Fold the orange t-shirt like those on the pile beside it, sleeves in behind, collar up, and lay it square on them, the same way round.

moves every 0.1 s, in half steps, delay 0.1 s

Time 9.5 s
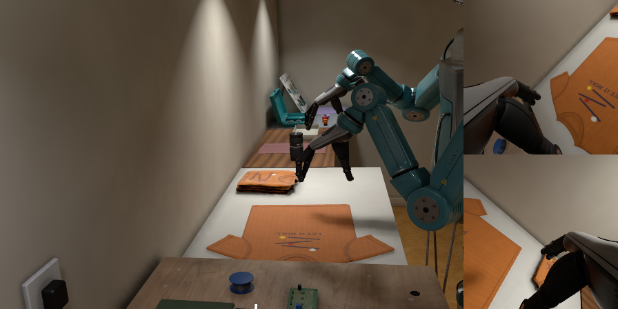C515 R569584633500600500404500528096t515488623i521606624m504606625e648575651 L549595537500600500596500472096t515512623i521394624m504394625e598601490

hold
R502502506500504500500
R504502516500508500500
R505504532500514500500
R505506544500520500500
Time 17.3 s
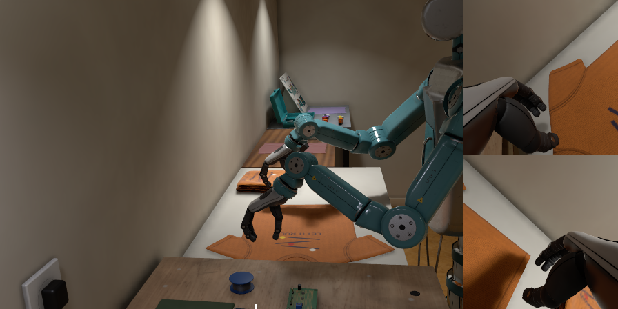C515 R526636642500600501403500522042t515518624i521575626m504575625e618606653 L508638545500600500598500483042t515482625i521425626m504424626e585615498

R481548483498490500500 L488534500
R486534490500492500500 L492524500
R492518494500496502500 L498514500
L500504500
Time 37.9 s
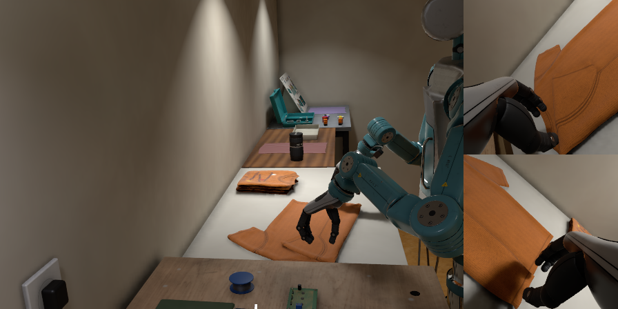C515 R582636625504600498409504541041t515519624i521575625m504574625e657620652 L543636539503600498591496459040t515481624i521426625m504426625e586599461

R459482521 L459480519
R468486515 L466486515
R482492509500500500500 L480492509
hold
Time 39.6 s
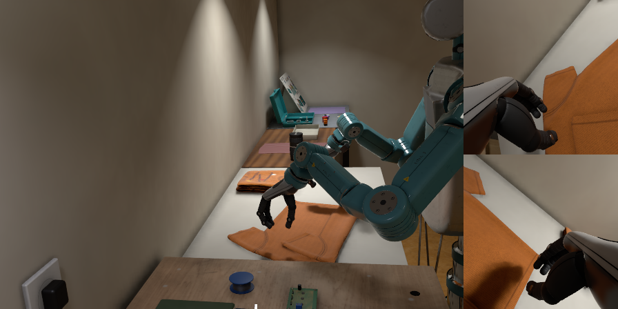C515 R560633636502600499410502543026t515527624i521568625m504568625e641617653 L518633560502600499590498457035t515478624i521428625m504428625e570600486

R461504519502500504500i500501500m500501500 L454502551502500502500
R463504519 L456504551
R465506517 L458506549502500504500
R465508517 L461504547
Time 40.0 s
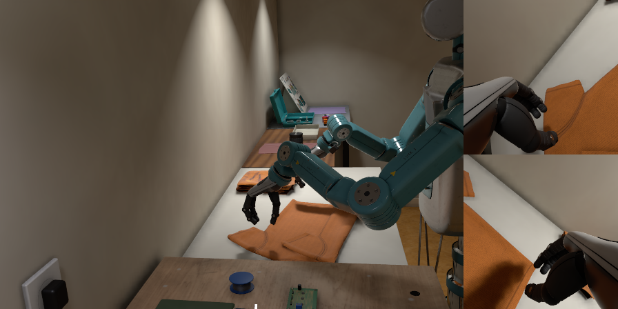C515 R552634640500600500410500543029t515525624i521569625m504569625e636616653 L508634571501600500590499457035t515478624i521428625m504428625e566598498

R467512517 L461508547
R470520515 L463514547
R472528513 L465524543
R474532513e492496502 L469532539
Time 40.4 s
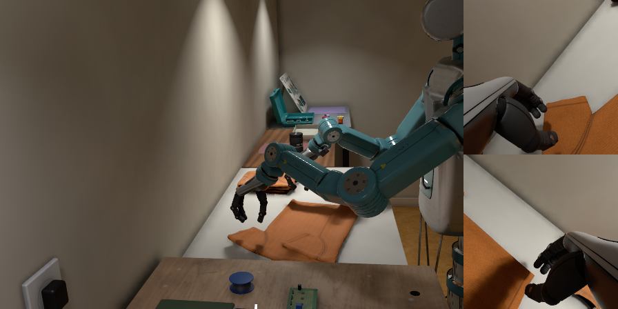C515 R545638643501600500410500543029t515525624i521569625m504569625e633615653 L500637580501600500590499457035t515478624i521428625m504428625e564596510

R478530511e494496502 L475536533
R484524510e496498500 L483532525
R492516504 L490520516
hold
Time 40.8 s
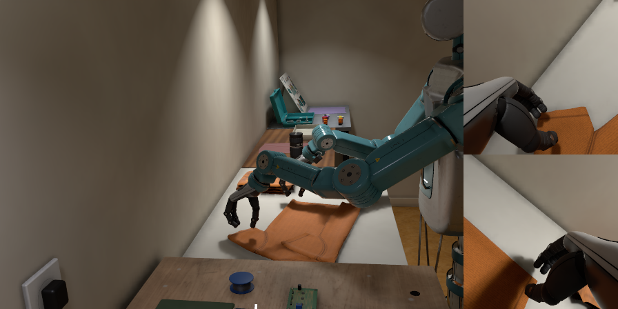C515 R542643645500600500410500543029t515525624i521569625m504569625e632614653 L496643586500600500590500457035t515478624i521428625m504428625e564594518

L498502500
hold
R500500500500502500500
hold
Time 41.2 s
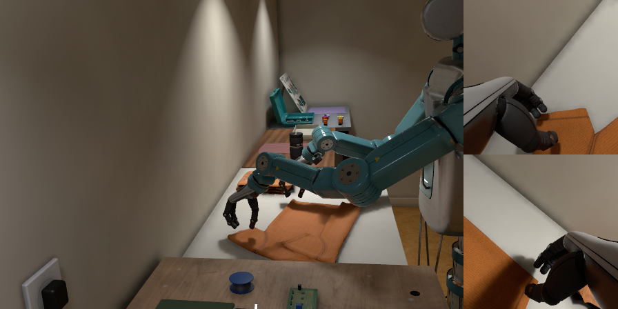C515 R542644645500600500410500543029t515525624i521569625m504569625e632614653 L496643586500600500590500457035t515478624i521428625m504428625e564594518

hold
R500506500 L500506500
R500512500 L500512500
R500516500 L500516500
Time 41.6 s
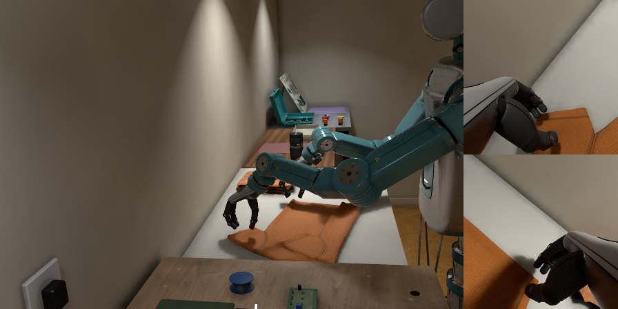C515 R542645645500600500410500544029t515525624i521569625m504569625e632615652 L496645586500600500590500457035t515478624i521428625m504428625e564594518

R502518500 L500518498
R502520498 L500520498
R502520498 L500520500
R500518500 L498520500
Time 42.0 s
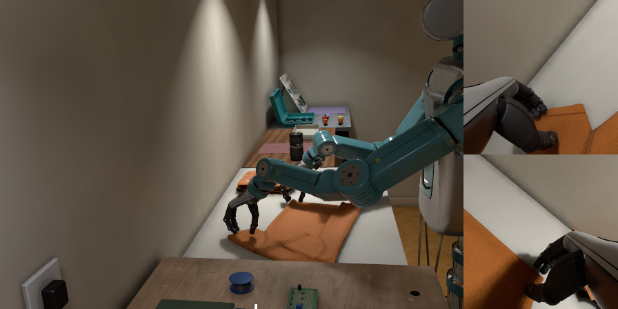C515 R542649644500600500410500544029t515525624i521569625m504569625e634616652 L496649586500600500590500457035t515478624i521428625m504428625e565595519

R500516500 L498516500
L500508498
hold
R500506500t501500500 L500506498m500500501
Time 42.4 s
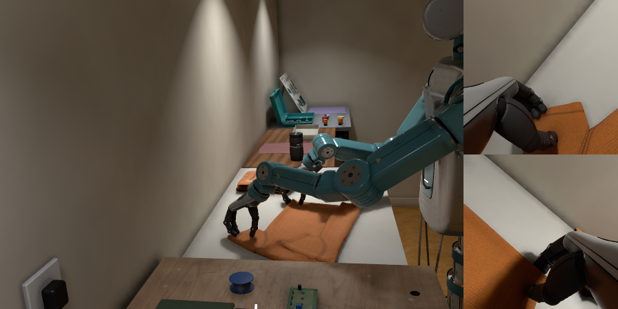C515 R542650644500600500410500544029t514525624i521569625m504569625e634616651 L496650586500600501590500457035t515478624i521428625m504428625e565595519

hold
Li500500501
R502506500t501505500i500495500m500495500 Lt500496500i500504500m500505500
R504506498 L504506496
R506506498i500495500m500495500 L506508496t500496500i500505500m500505500
R506506498t500504500i500495500m500494500 L506506494t500496500i500504500m500505500
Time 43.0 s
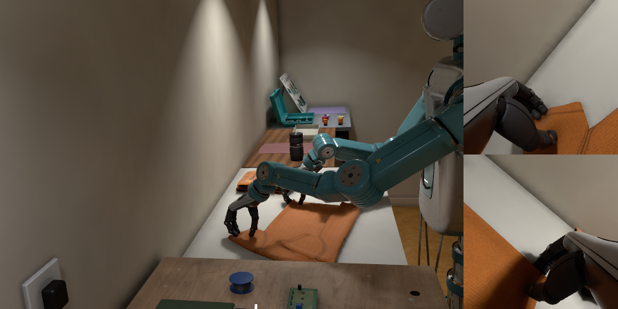C515 R543650644500600500410500544022t515528624i521565625m504565626e634616651 L496650585499600501590501457028t515475624i521432625m504433625e565596519

R506506498t500504500i500495500m500495500 L506506494i500504500m500505500
R506506498i500494500m500494500 L506506496t500497500i500505500m500505500
R506506498t501504500i500494500m500494500 L506506496t500497500i500504500m500505500
R506504498i500494500m500494500 L506506496t500497500i500504500m500505500
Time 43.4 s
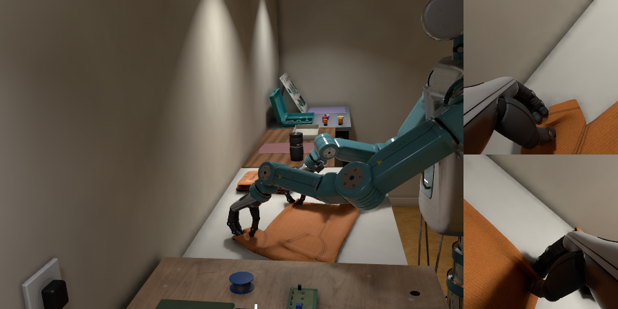C515 R544650643500600500410500544010t515533624i521558626m504558626e635616651 L497650585499600501590501457018t516471624i521437625m504439625e566597518

R506504498t500503501i500494500m500494500 L506506494t500497500i500505500m500505500
Rt500503500i500494499m500494499 L506506494t500497500m500505500
Rt500504500i500493498m500494499 L506506494t500497500i500504500m500505500
R502506500t500505500i500494498m500494499 Lt499497500i500505500m500505500
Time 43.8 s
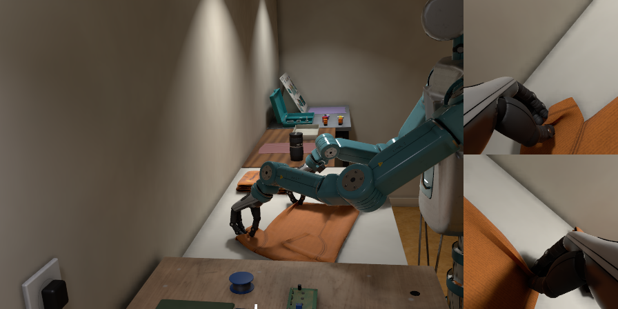C515 R544650643500600500410500544001t515536624i522553626m504552626e636617651 L498650584499600501590501457008t516467624i521443625m504445625e566598516

Rt501507498i499494498m500496498 L504506498t499497500m500505500
Rt503523491i497484494m501491495 Lt499496500i500505500m500505500
Rt505536481i496475487m501485491 Lt500496500i500505500m500505500
Rt506540478i498471484m501484490 Lt500495500i500505499
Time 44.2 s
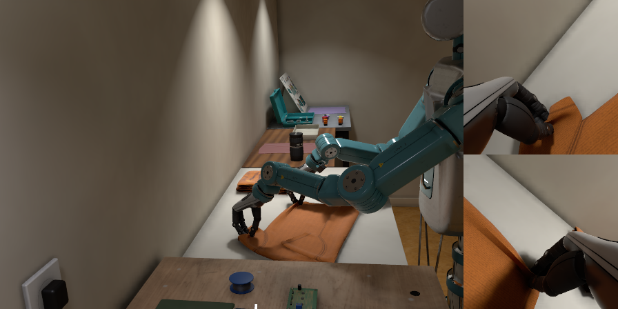C515 R544650643500600500410500544000t514537625i518552626m505551626e636617651 L499650584499600501590501457001t515465624i521448626m504450626e566598516

Rm500484491 Lt500494500i500505499
Lt501491497i499506498m500503498
Ri497472485 Lt503476490i498517493m501509495
L500508498t505463481i497526487m501514492
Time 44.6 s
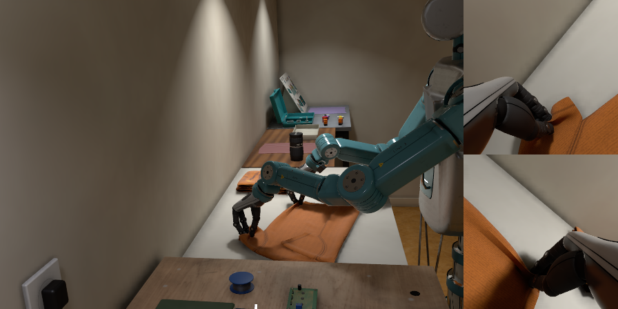C515 R545650643500600500410500544000t514537625i521551626m505551626e636617651 L499650584500600500590501457000t515464625i521449626m504452626e566598516

Lt506459478i497528485m501515492
Li497527485
hold
hold
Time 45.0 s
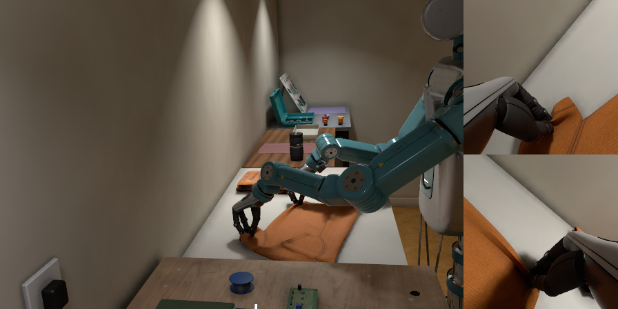C515 R544650643500600500410500544000t514537625i521551626m505551626e636617651 L499650584500600500590500457000t515464625i522451625m504454625e566598516

hold
R502504500500500500500 L502502496
R502502500502500502500 L504498496500500500500
R502498500502500504500 L504490498500500502500t505459478
R504494498502500506500 L504480498502500504500
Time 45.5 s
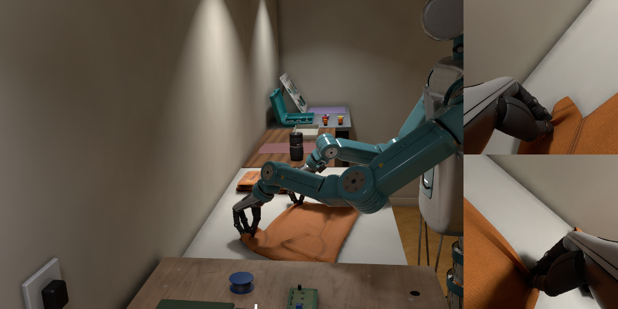C515 R545650643499600501410499544000t514537625i521551626m505551626e637617651 L499649584500600500590501457000t515464625i522451625m504454625e566598515

R504490498504500508500 L506474496502500504500
R504488498506500508500 L508472494502500504500e497498476
R506486498506500508500 L510470494502502504500
R506486498504500510500 L512468494504500506500
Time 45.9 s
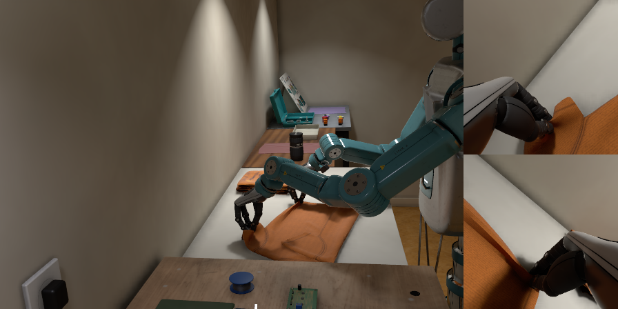C515 R545648643493600504410493543000t513538624i521550625m505551626e639618652 L501644583496600502590504457000t515464625i522451625m504454625e566598511

R506486496504500510500 L516468492504500506500
R508486496506500510500 L520468489502500506500
R510486496506500508500 L522468489502500506500
R510486496504500510500 L526470489504500506500
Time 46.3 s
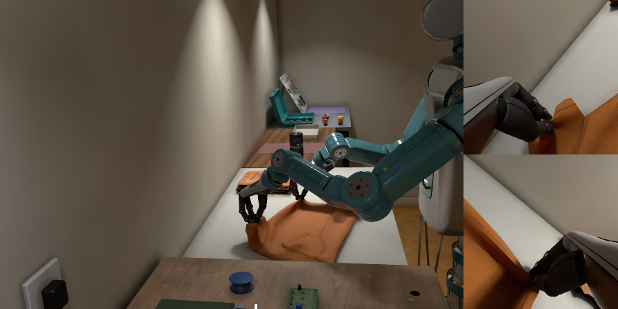C515 R547645642486599507411485543000t513538624i521550625m505551626e643618652 L504637581492600504590509457000t515464625i522451625m504454625e567600505

R512488494504500510500 L528472487504500506500
R512488494506500508500 L531474483504500506500
R512488494506500508500 L533476483504500506500
R512490492504500510500 L535480483502500506500
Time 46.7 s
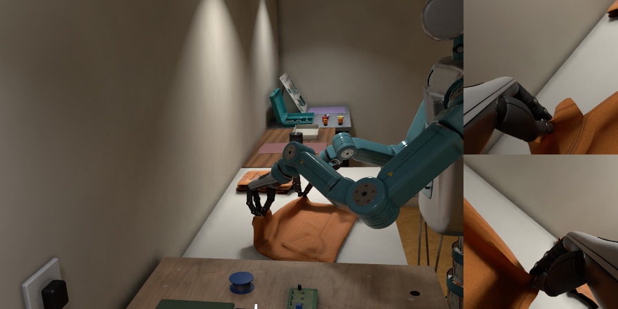C515 R549642641480597510412477542000t513538624i521550625m505551626e647619652 L510631578487599507589515457000t515463625i522451625m504454625e569602499

R512492492504500510500 L535482483502500506500
R514494492506500508500 L537486483504500506500
R514496494506500508500 L537492483504500506500
R514498492504500510500 L537496483502500506500
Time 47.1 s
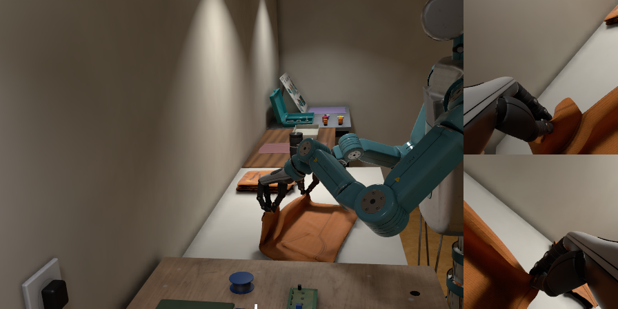C515 R551640640473595513414470541000t513538624i521550625m505551626e652620651 L517628575482598509588520458000t515463625i522450625m504454625e572604493

R514498494504500510500e524500503 L539500481502500506500e517508469
R514500494506500510500e524500503 L539504481502500506500
R514502494506500510500 L537508481504500506500
R514506492504500508500 L537512481
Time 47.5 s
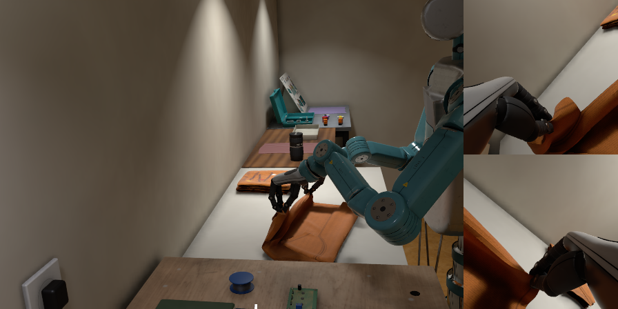C515 R554640639466593516417463540000t513538624i521549625m505551626e657620651 L525628571477597511587525458000t515463625i522450625m504454625e577607486

R512506492504500508500 L537516481502502504500
R512506492506500510500 L537520483502500506500
R514508492506500510500 L534524485502500506500
R514508494504500510500 L532524485502500506500
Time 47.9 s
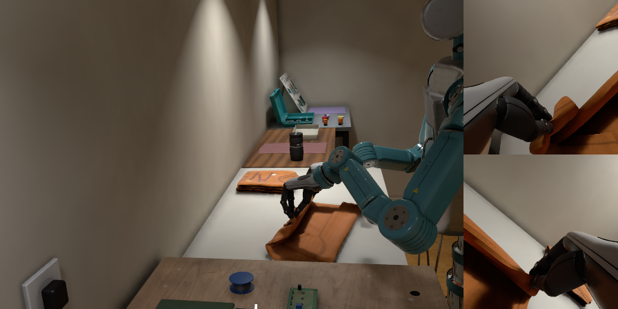C515 R556641638460590520419456539000t513538624i521549625m505551626e662621650 L533631568473596513586529459000t515463625i522450625m504454625e583609481

R512510494504500510500 L530528485502500504500
R510510494506500510500 L528530487504500504500
R508510494506500508500 L526532487504500504500
R508510496504500508500 L524532487502500506500
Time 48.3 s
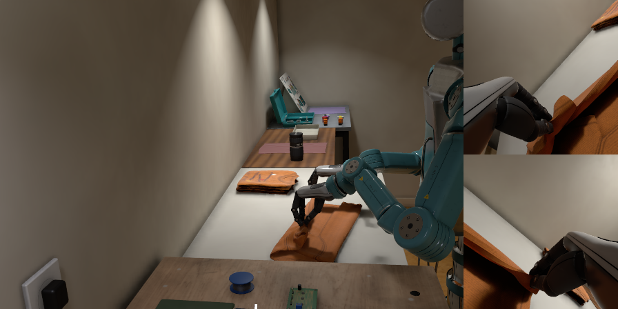C515 R559643636454586522423449537000t513538624i521549625m505551626e667622648 L539637565470594515585533459000t515463625i522450625m504454625e590612476

R508510496504500508500 L520530489502500506500
R508510496504500506500 L516526492502500504500e516502484
R506506496502500506500 L512520494
R504504498502500504500 L508514496500500502500
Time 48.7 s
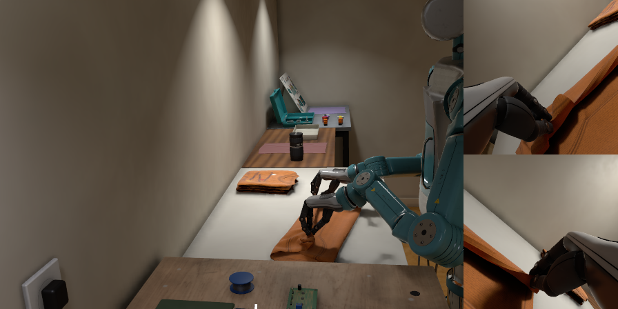C515 R560644636450583525425444536000t513538624i521549625m505551626e670622646 L543643563467593516584537460000t515463625i522450625m504454625e594612473

L506508498
hold
hold
hold
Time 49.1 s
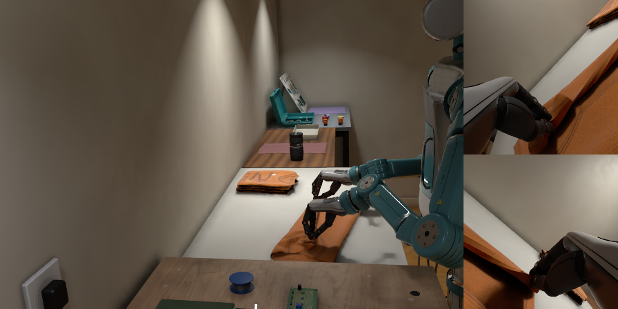C515 R560645636449582525426443536000t513538624i521549625m505551626e670622646 L544644563466593516584537460000t515463625i522450626m504454625e595613473

hold
L496502500
L492502502
L490504504
L490504506
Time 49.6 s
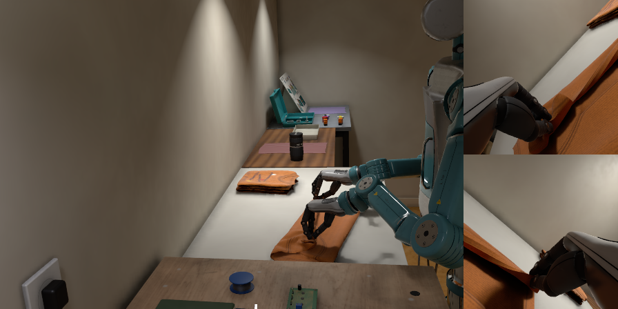C515 R560645636449582525426443536000t513538624i521549625m505551626e670622646 L542644563466593516584537460000t515463625i522450626m504454625e594613473

L492504504
L492502504
hold
hold
